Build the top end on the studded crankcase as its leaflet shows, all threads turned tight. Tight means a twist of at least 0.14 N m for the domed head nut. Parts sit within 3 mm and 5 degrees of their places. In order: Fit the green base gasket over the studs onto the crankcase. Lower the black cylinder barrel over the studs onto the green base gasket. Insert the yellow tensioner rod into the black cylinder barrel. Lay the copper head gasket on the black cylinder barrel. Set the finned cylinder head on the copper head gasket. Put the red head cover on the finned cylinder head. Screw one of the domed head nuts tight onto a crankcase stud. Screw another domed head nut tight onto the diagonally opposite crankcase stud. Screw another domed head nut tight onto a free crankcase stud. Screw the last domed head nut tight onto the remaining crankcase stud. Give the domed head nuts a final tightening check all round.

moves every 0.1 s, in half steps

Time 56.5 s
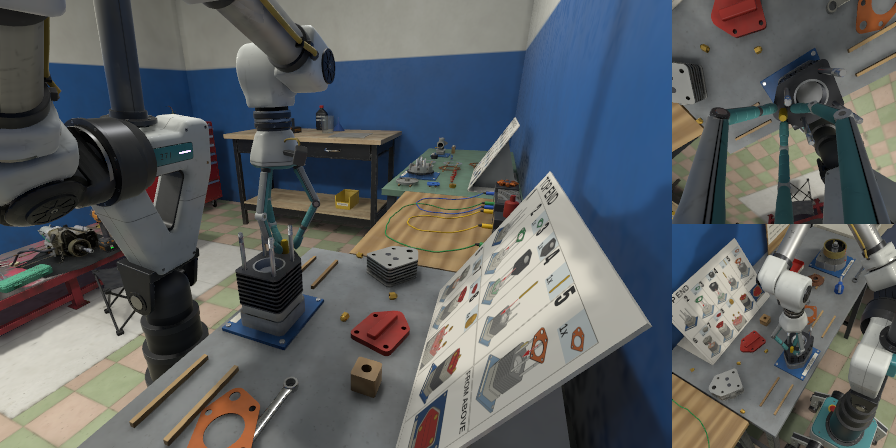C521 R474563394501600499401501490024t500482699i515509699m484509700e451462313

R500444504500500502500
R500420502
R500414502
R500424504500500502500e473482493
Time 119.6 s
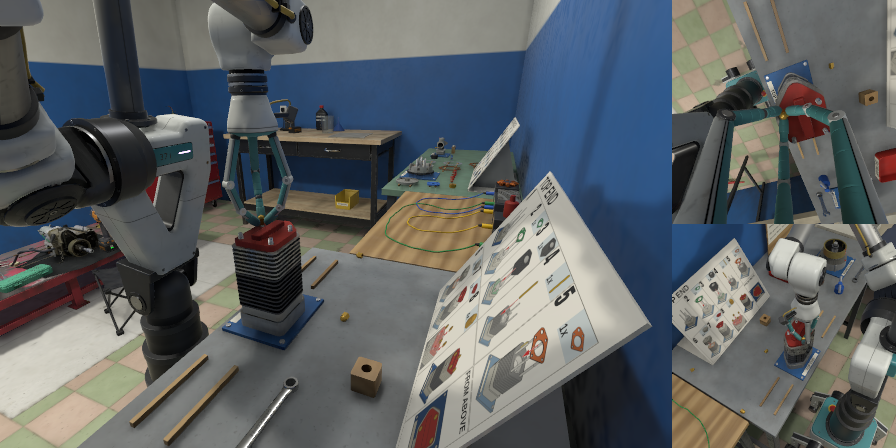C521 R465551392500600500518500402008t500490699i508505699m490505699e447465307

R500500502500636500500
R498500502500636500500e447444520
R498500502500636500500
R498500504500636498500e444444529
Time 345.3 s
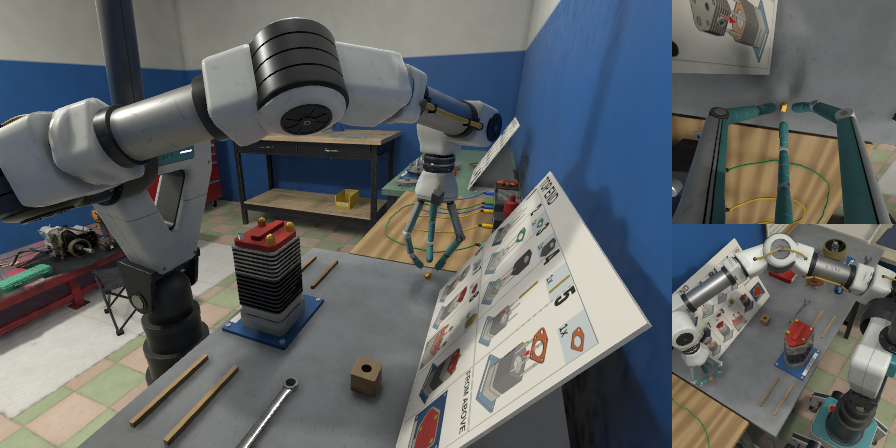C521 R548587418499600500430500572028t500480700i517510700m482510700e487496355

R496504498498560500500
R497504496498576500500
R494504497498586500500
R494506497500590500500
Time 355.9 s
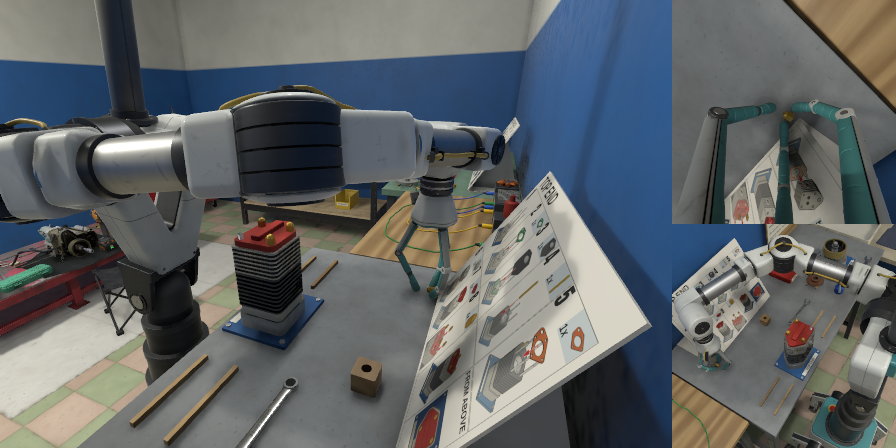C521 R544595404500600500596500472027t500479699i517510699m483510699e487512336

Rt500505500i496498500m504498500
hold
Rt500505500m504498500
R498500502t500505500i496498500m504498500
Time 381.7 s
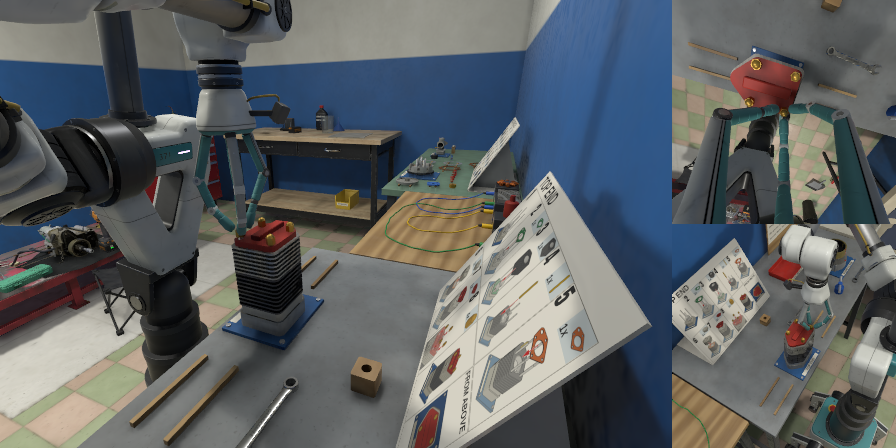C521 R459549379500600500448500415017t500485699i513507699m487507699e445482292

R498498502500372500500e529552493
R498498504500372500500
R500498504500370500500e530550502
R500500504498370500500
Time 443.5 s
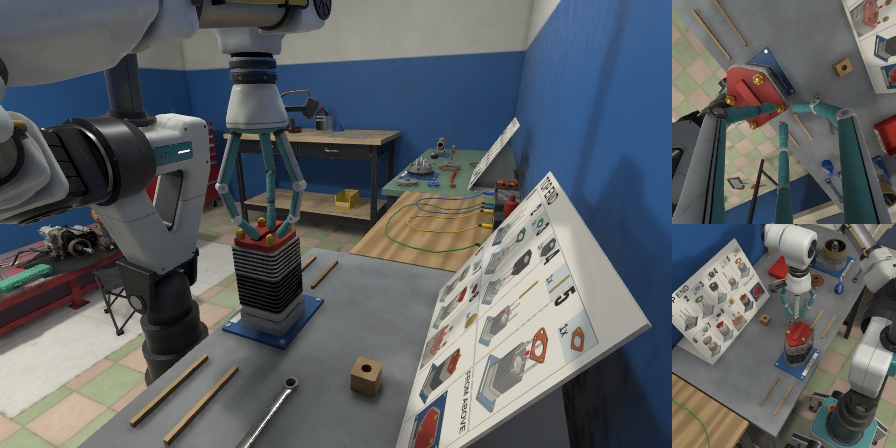C521 R473547371500600500504500400029t500479699i518510699m481510699e447491289

R500514502500496500500
R500518502500496500500
R498516500
R498510498
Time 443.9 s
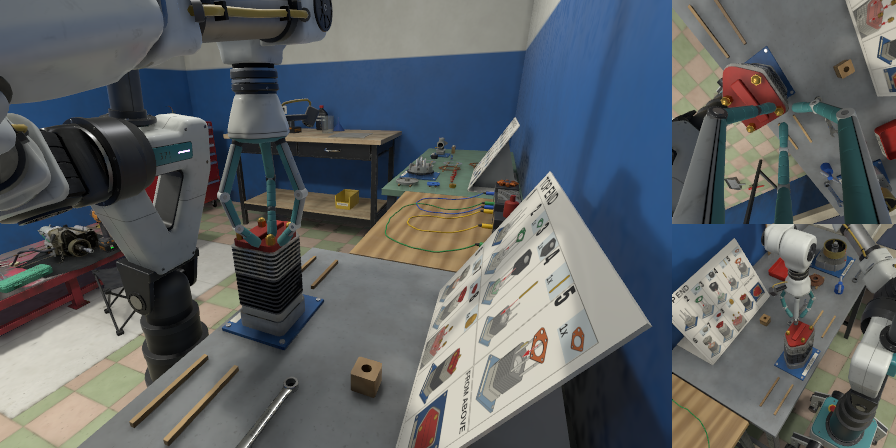C521 R473551371500600500506500400029t500479699i518510699m481510699e448493288

R499504494
R499500488
R500498482t500501500
R501498474
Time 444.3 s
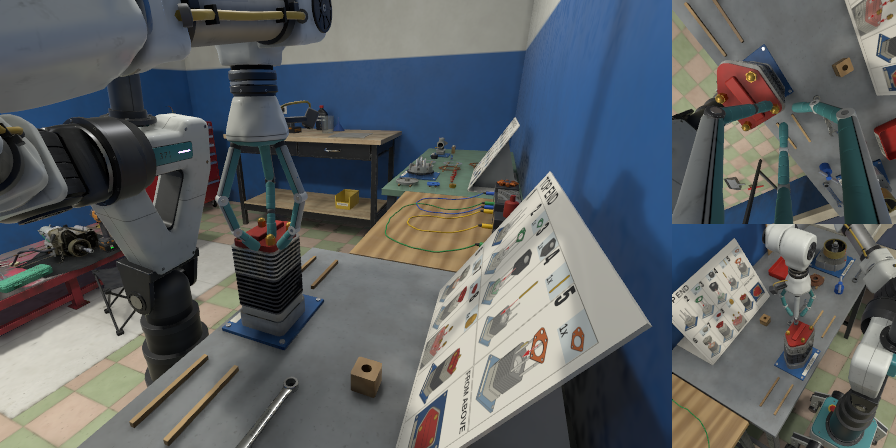C521 R473551368500600500506500400034t500472701i518510699m481510699e446495286

R500498468t500506499
R501498460t500511498
R501500456t500517497
R502500452t500525496e461514473
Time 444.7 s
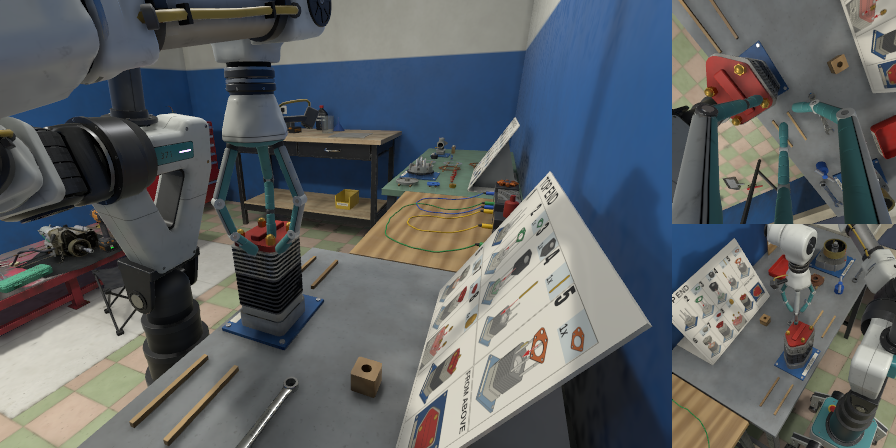C521 R473550364500600501506501400045t500454703i518510699m481510699e441497282

R502502450t500533494e461510475
R501502458t500543492
R500502466t500550490
Rt500553490
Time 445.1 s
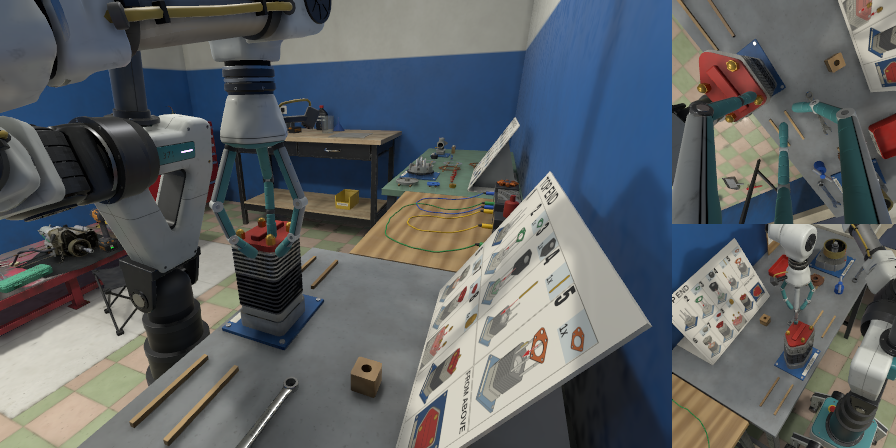C521 R473550362500600502506502400051t500446703i518510699m481510699e437498280

hold
hold
hold
hold
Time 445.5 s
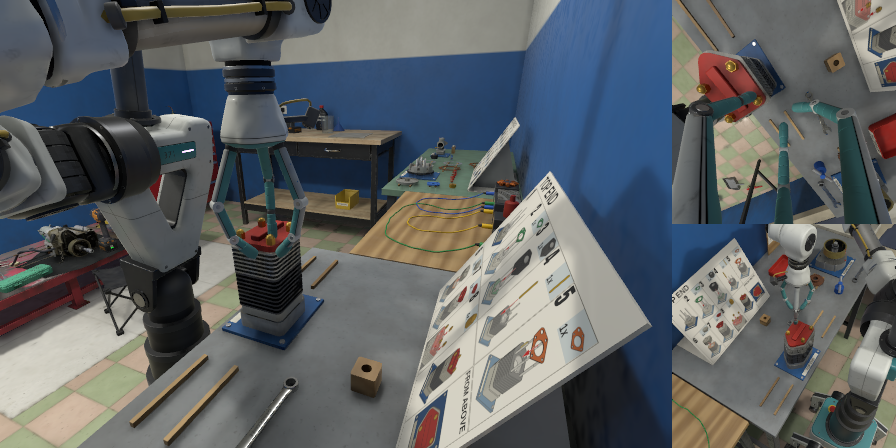C521 R474550361500600502506502400051t500445703i518510699m481510699e436498279

hold
hold
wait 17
R493502471496510501500
R488502470496520501500
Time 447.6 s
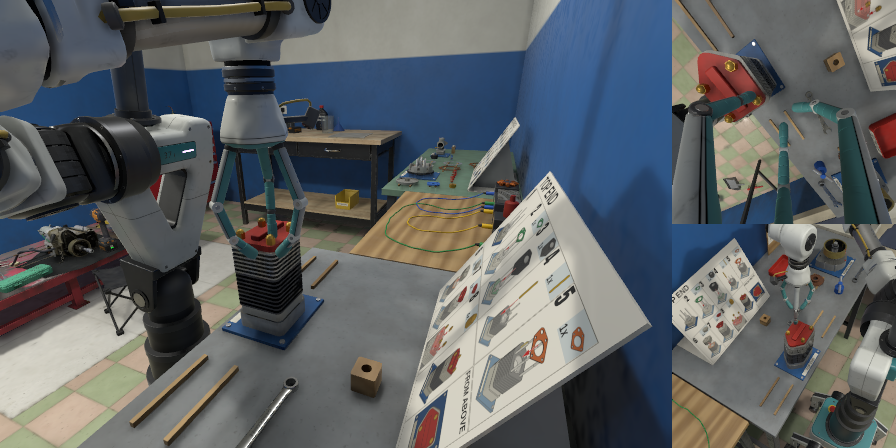C521 R473550361500600502504502400052t500445703i518510699m481510699e435499279

R484502470496526500500
R481502472494526499500
R485500472494518499500
hold
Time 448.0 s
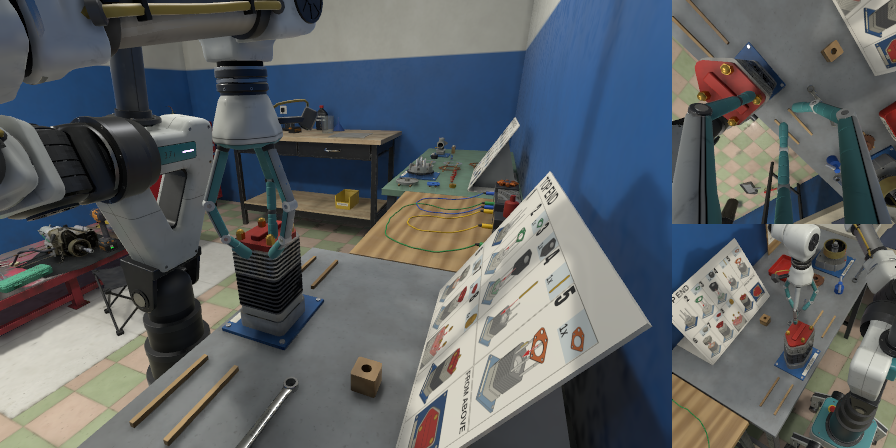C521 R472550361501600502490502401052t500444703i518510699m481510699e434498278

hold
R493502471496502501500
hold
hold
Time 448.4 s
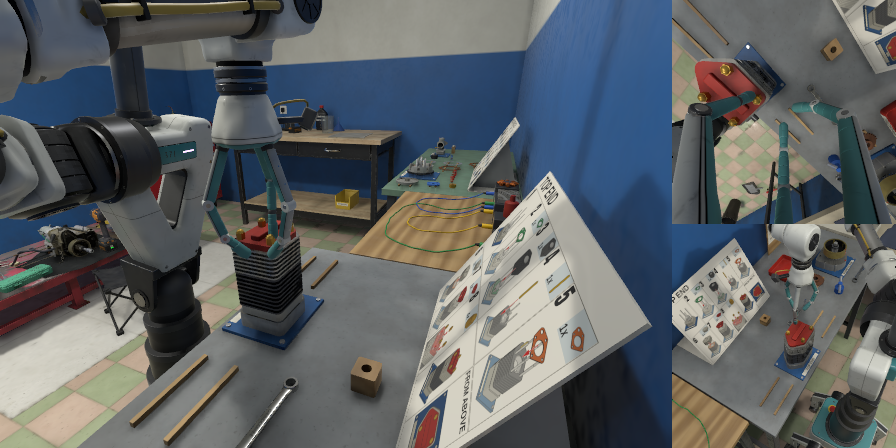C521 R471550361500600502489502401052t500444703i518510699m481510699e433498278

hold
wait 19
R488502470494510501500
R483502472494520501500
R479502473496528501500
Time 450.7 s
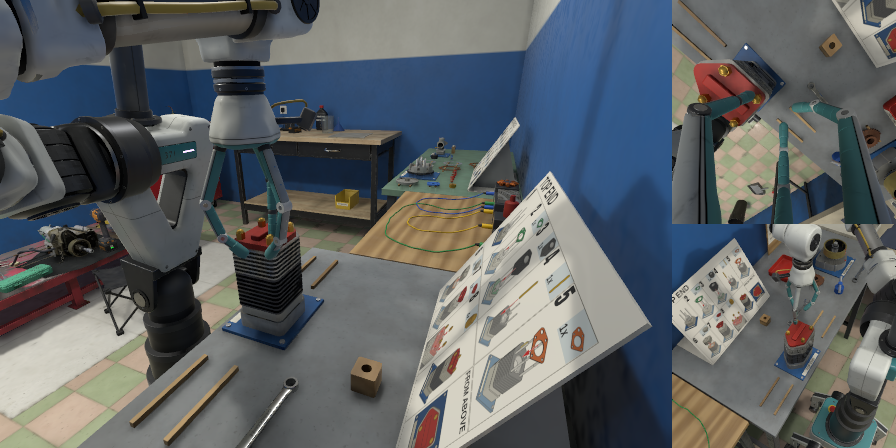C521 R471550361500600502484502401053t500443703i518510699m481510699e433498278

R477502475496530501500
R477502475496530501500
R477502475494528501500
R481502475494520501500
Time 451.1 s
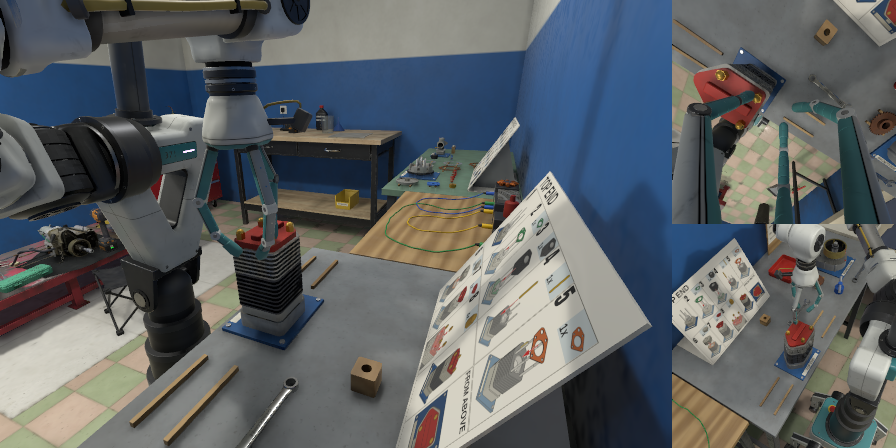C521 R468550362501600502468502405053t500443703i518510699m481510699e431497278

hold
R489502472
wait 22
R491502473
R493502471
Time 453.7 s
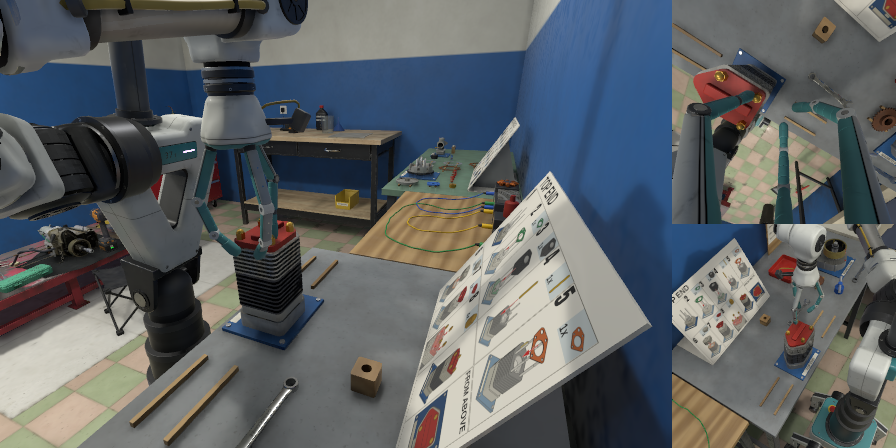C521 R468550362501600502464502407053t500443703i518510699m481510699e431496278

hold
R495502471
Re500490502
hold
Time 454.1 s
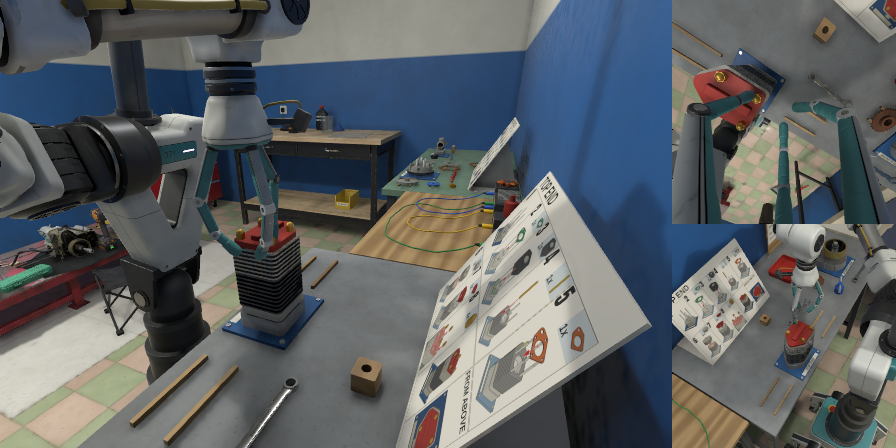C521 R468550362500600502465502406053t500443703i518510699m481510699e431496278

R493502471
hold
hold
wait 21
R496502469
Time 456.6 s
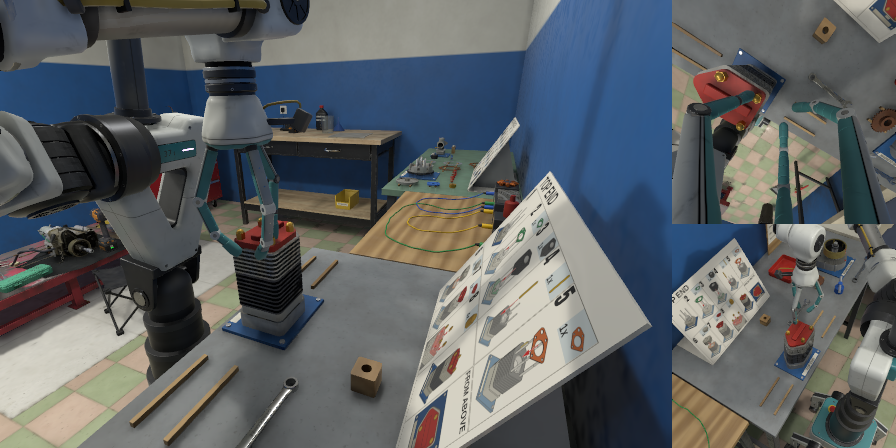C521 R468550362500600502465502406053t500443703i518510699m481510699e431495278

hold
R498502469
hold
hold
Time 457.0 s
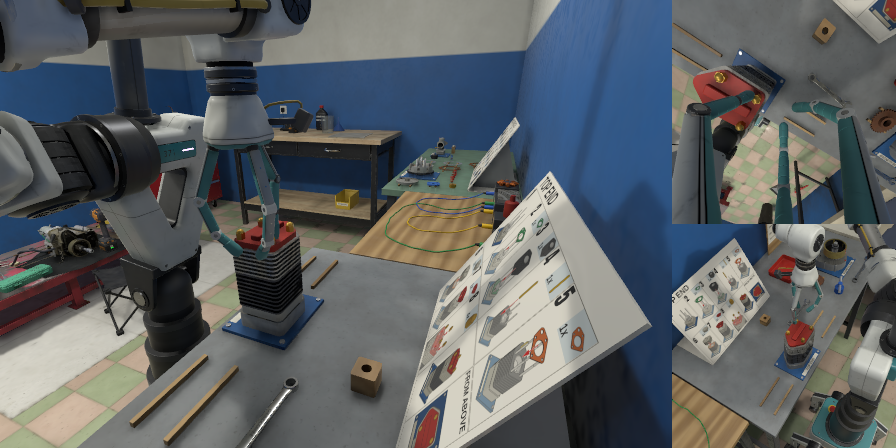C521 R468550361500600502465502406053t500443703i518510699m481510699e431496278

hold
hold
hold
hold
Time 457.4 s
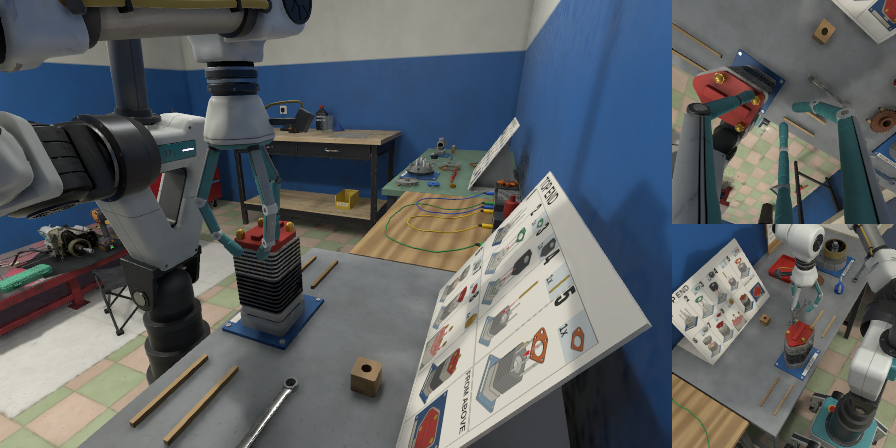C521 R469550361500600502465502406053t500443703i518510699m481510699e431496278

hold
hold
hold
hold
hold
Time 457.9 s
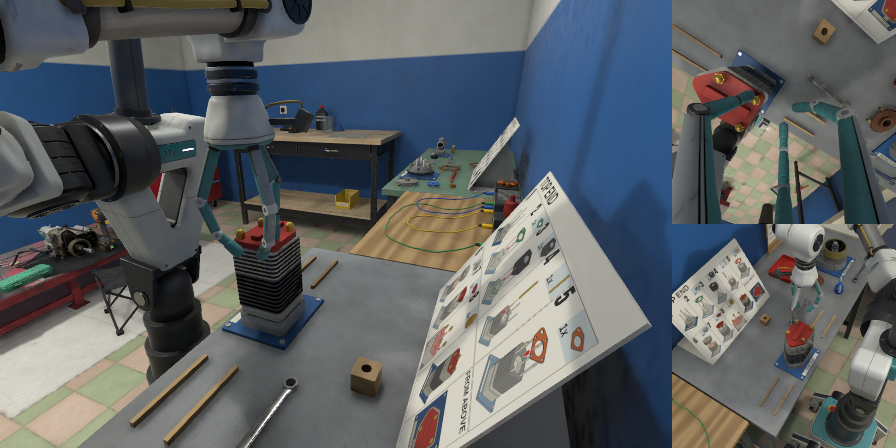C521 R469550361500600502465502406053t500443703i518510699m481510699e431496278

hold
hold
hold
hold
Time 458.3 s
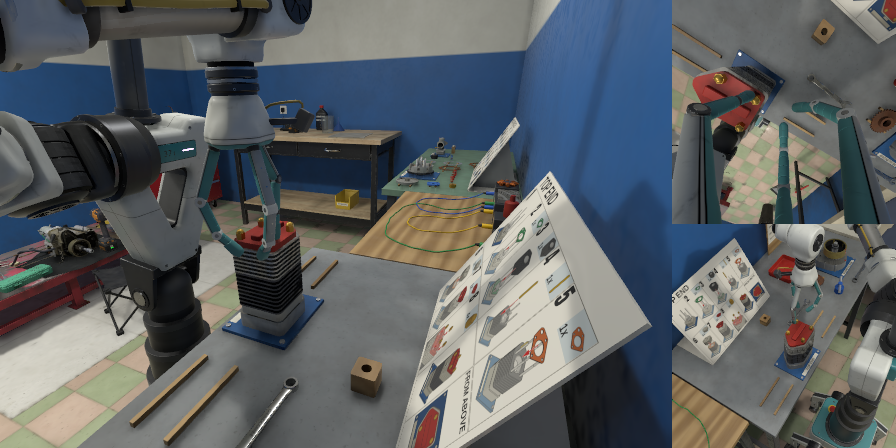C521 R469550361500600502465502406053t500443703i518510699m481510699e431496278

hold
hold
hold
hold
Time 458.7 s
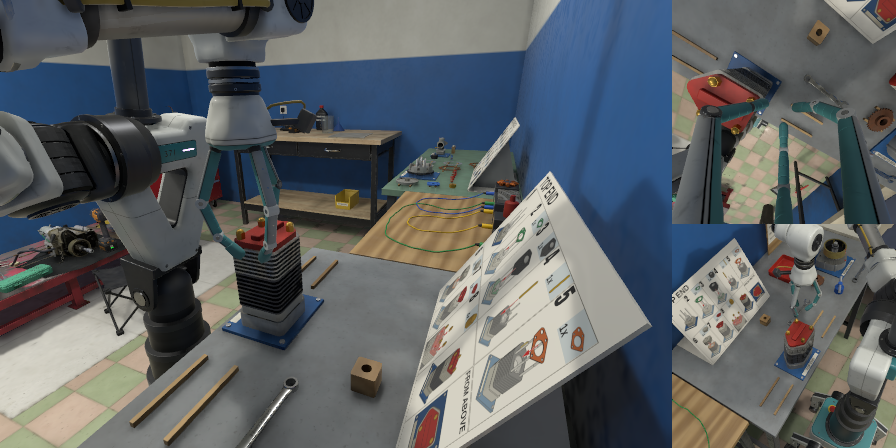C521 R470551360501600500463501407037t500467701i518510699m481510699e430496277

Rt500498501
Rt500483505
R503498510498504500500t500483505
R501498510500510500500
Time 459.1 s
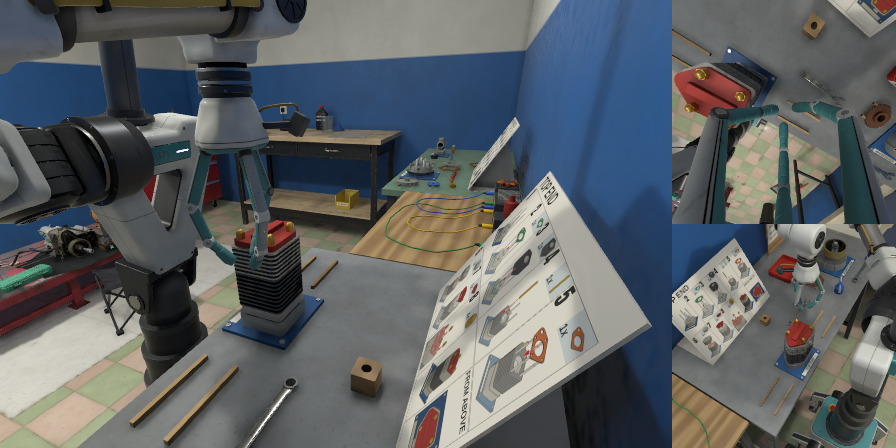C521 R468551356500600500462500407027t500482698i518510699m481510699e431495278

R495498509500514500500t500497501
R491498507500516500500
R494498503500512500500
hold
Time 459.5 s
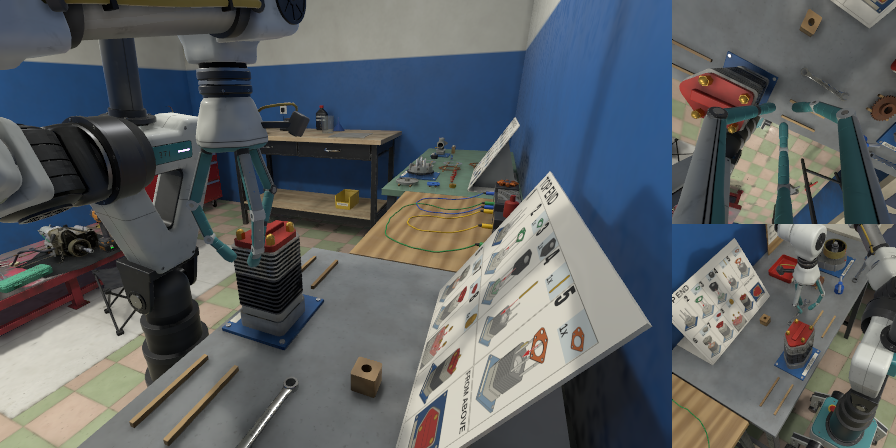C521 R467551358500600500455500411029t500479699i518510699m481510699e431494279

hold
hold
R499496506
R500486514500496500500
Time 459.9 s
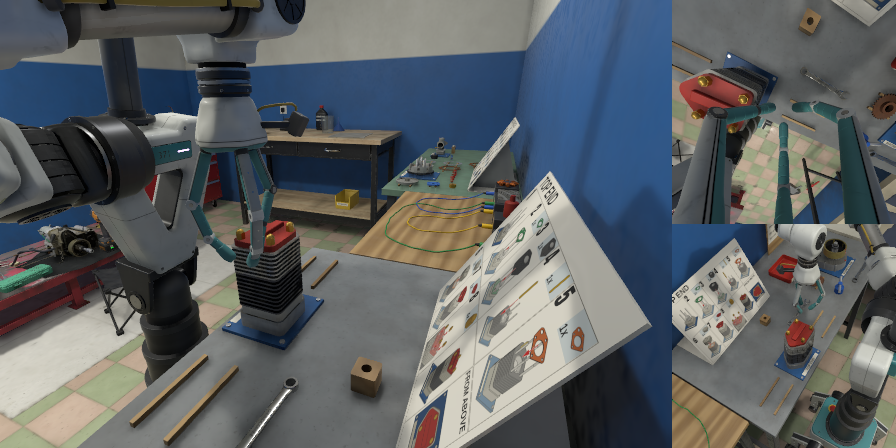C521 R467551357500600500454500411029t500479699i518510699m481510699e431494278

R503474525500490500500
R513472542500488500500
R521478557498488500500
R524490563498490500500
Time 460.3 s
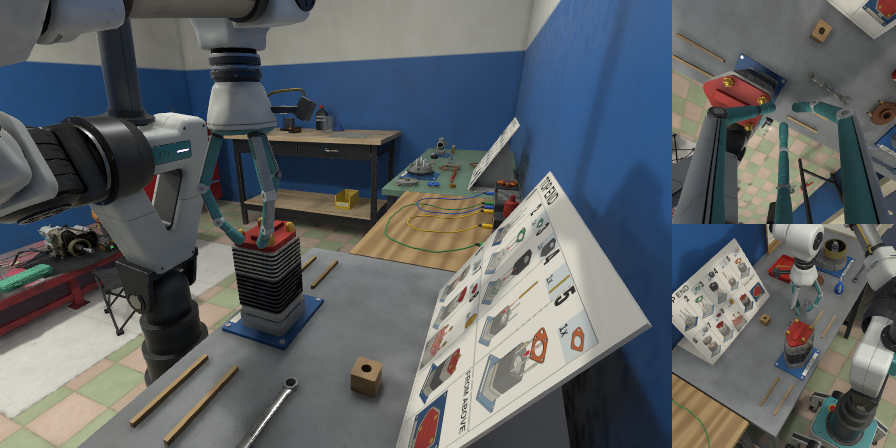C521 R469547363500600500460500409029t500479699i518510699m481510699e438491283

R521500557e546486534
R513510538e526498517
R506518519502498500500e506504503
R501520506e497510494
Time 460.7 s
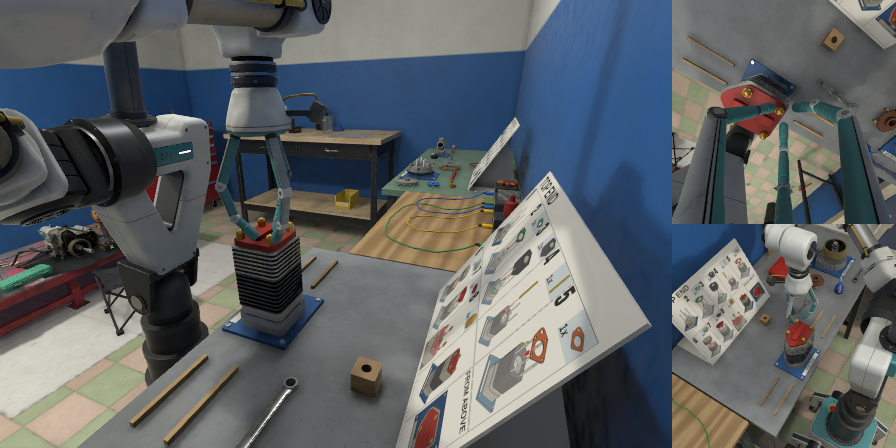C521 R472549371500600500462500407029t500479699i518510699m481510699e445488288

R498518500e492514487
R494510497e491514489
R495504493
R492500487
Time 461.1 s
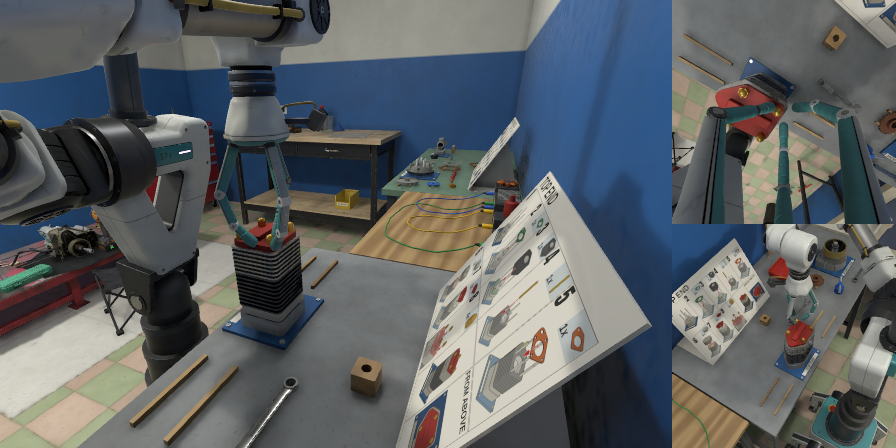C521 R472551370500600500463500407030t500478699i518510699m481510699e444490287

R488498480
R486498470
R482498464t500507499
R479500457t500513498
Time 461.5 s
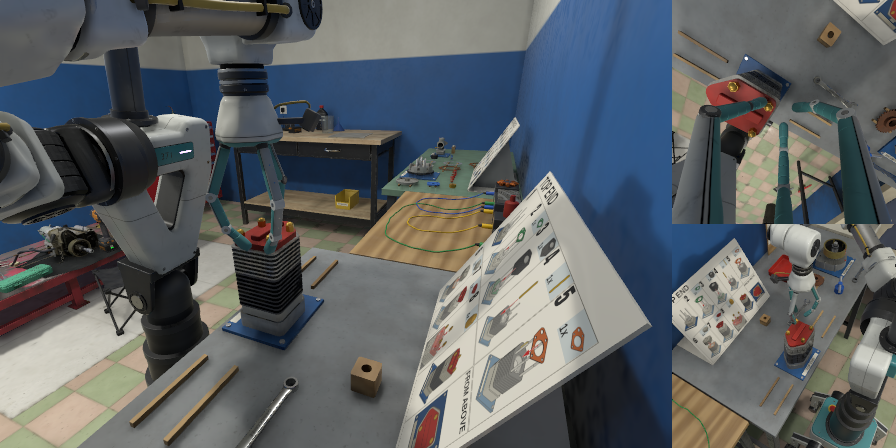C521 R470551366500600501463501407041t500461702i518510699m481510699e440492283

R478502451t500520496
R476502447t500529495
R475504443t500538493
R473504440t500549491
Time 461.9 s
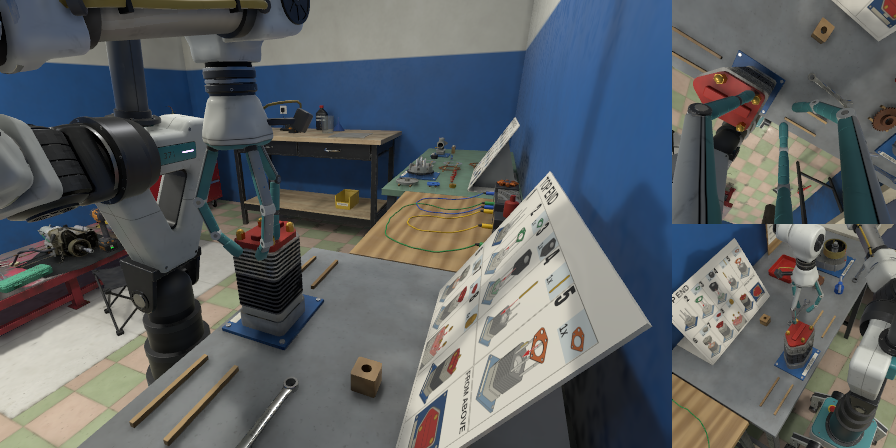C521 R468551361501600502463502407055t500440703i518510699m481510699e432495278

R473506440t500556490
R474506446
hold
hold
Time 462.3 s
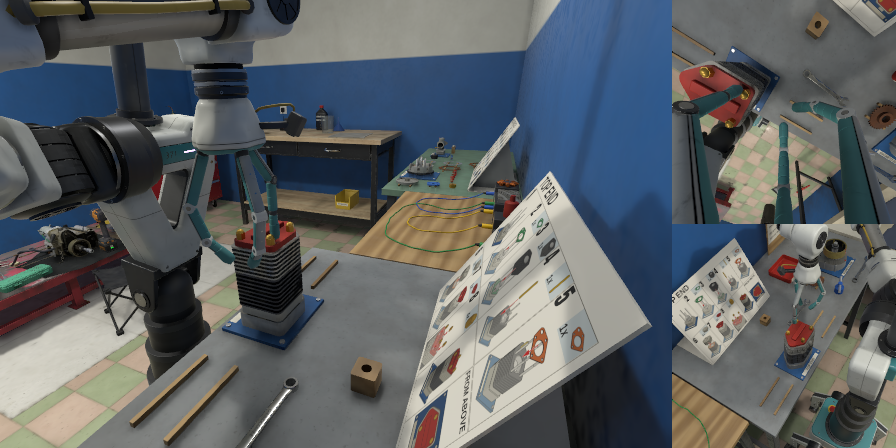C521 R467551357501600502463502407066t500424699i518510699m481510699e426498275

hold
R486500470
hold
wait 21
R489500472
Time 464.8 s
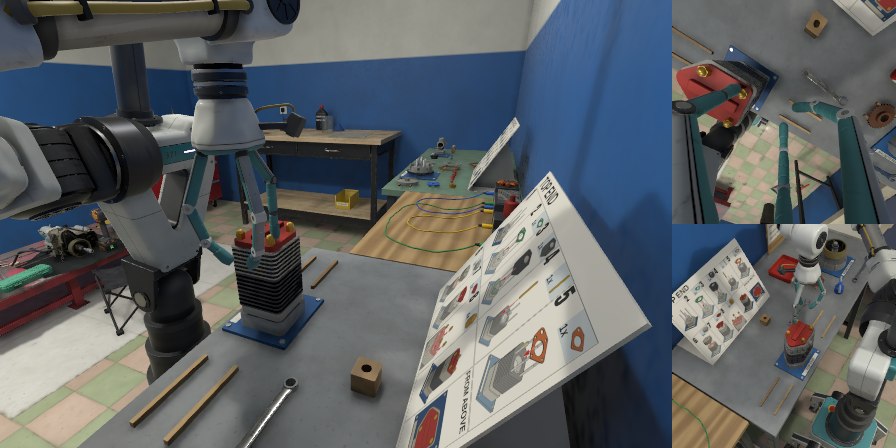C521 R466551357500600501463501407067t500422699i518510699m481510699e426498275

R491500471
R493500471
R493500471
hold
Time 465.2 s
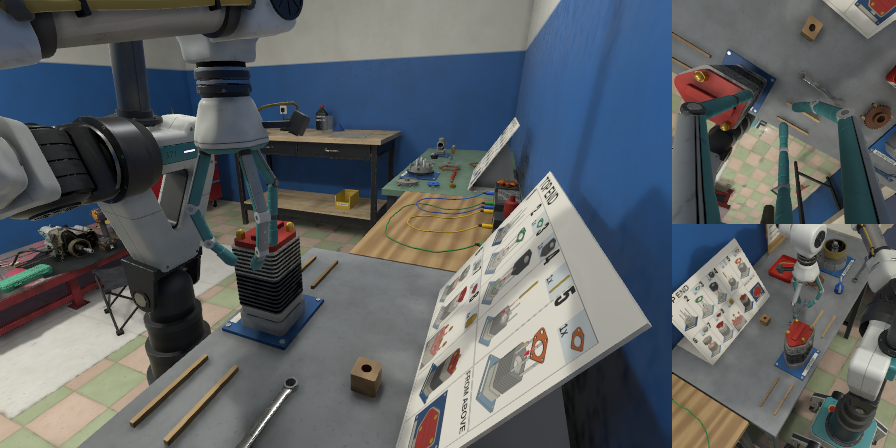C521 R467551354500600500463500407029t500479698i518510699m481510699e426498275

R482504480t500554494
Rt500491503
R503496510498500500500t500483505
R505496511t500486504
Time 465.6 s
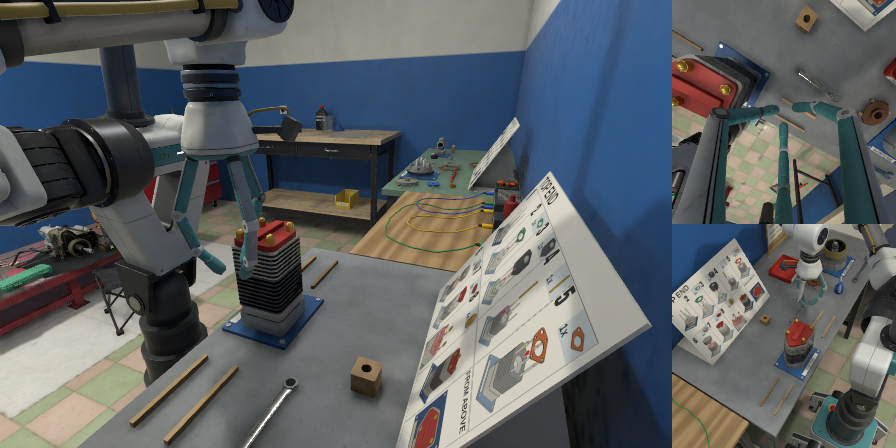C521 R465552351500600501462501407025t500485698i518510699m481510699e426498275

Rt500494502
hold
R500498504
R499498506
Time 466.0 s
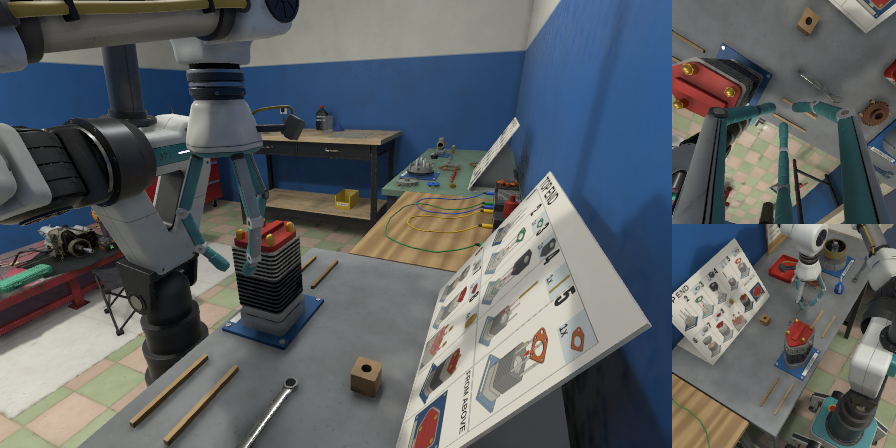C521 R466552353500600500462500407029t500479699i518510699m481510699e427498276

hold
hold
hold
R507482529e517484510
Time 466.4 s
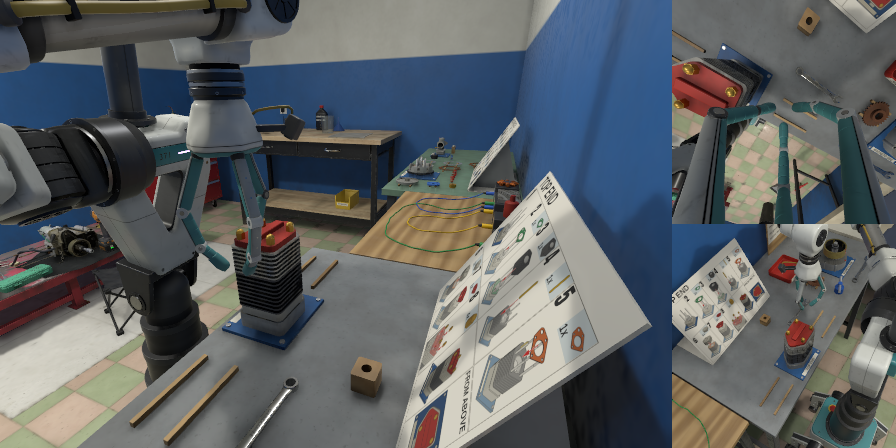C521 R466551353500600500462500407029t500479699i518510699m481510699e428498276

R514470554e541464529
R521468575
R525476580
R524488571
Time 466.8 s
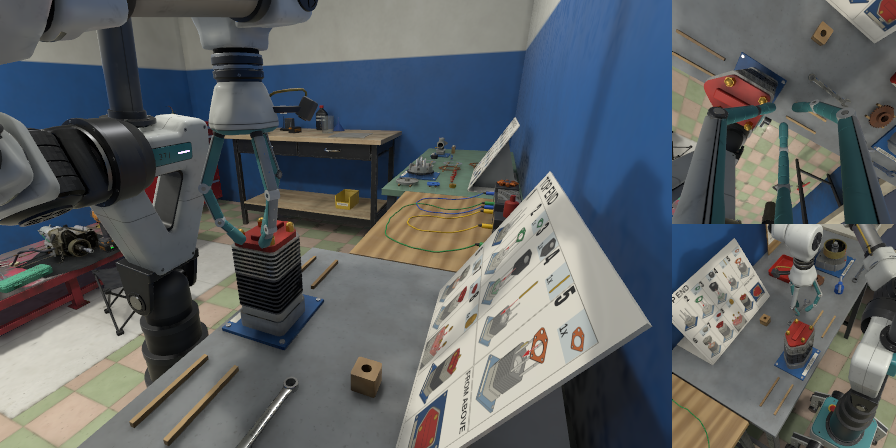C521 R470547365500600500463500407029t500479699i518510699m481510699e438490283

R519498561
R509510539
R504520519
R500522504
